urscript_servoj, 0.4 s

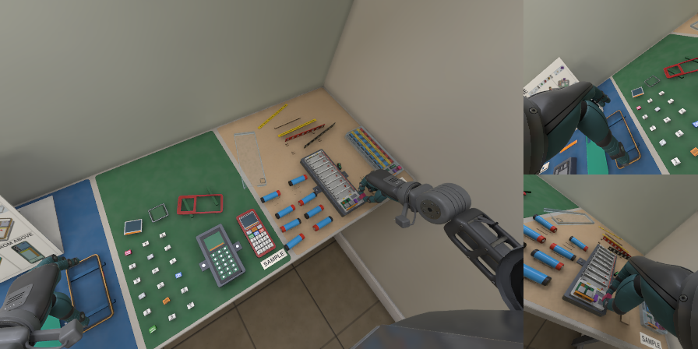R joints -58 16 26 134 30 -40 -2, 255 -402 878, 8 -3 -100, 99 -8 8, 1, tips 15 34 124, 16 57 126, 6 44 69, -10 40 61. L joints -31 46 9 142 26 -71 32, 368 312 980, 0 1 -100, -100 0 0, 96, tips 15 12 123, 21 -106 124, 4 -106 125, -13 -107 122. Torso joints 453. Base. Camera 184 50 1499, 39 -30 -87, -51 -86 7
servoj([-1.0109, 0.2791, 0.4523, 2.3474, 0.5313, -0.7033, -0.0283]) # right
rq_move(252) # right
set_thumb([0.015, 0.034, 0.124]) # right
set_index([0.016, 0.057, 0.126]) # right
set_middle([0.006, 0.044, 0.069]) # right
set_ring([-0.010, 0.040, 0.061]) # right
servoj([-0.5367, 0.8050, 0.1561, 2.4744, 0.4487, -1.2319, 0.5558]) # left
rq_move(0) # left
set_thumb([0.015, 0.012, 0.123]) # left
set_index([0.021, -0.106, 0.124]) # left
set_middle([0.004, -0.106, 0.125]) # left
set_ring([-0.013, -0.107, 0.122]) # left
set_torso([0.453])
set_base([0.000, 0.000, 0.0000])

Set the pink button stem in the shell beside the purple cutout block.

servoj([-0.9606, 0.2652, 0.4159, 2.3647, 0.4075, -0.8048, -0.0162]) # right
rq_move(255) # right
set_thumb([0.016, 0.038, 0.123]) # right
set_index([0.017, 0.052, 0.124]) # right
set_middle([0.006, 0.044, 0.070]) # right
set_ring([-0.010, 0.040, 0.062]) # right
servoj([-0.5342, 0.8065, 0.1576, 2.4726, 0.4516, -1.2323, 0.5547]) # left
